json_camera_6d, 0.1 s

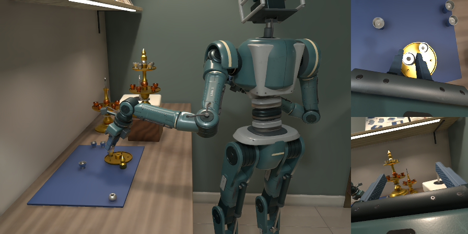R 232 -217 1537, -91 -41 4, 18 -31 93, 110. L -269 117 1216, -45 76 47, 43 -28 86, 27. Base. Camera 577, 0 -95 -31
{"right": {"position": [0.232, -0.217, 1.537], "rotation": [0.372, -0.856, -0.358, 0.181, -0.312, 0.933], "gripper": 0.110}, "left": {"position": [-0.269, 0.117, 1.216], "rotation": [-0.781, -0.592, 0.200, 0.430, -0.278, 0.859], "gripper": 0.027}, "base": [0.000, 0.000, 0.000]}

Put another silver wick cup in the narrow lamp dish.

{"right": {"position": [0.232, -0.217, 1.537], "rotation": [0.372, -0.856, -0.358, 0.181, -0.311, 0.933], "gripper": 0.110}, "left": {"position": [-0.235, 0.137, 1.219], "rotation": [-0.774, -0.596, 0.212, 0.446, -0.276, 0.851], "gripper": 0.021}, "base": [0.000, 0.000, 0.000]}
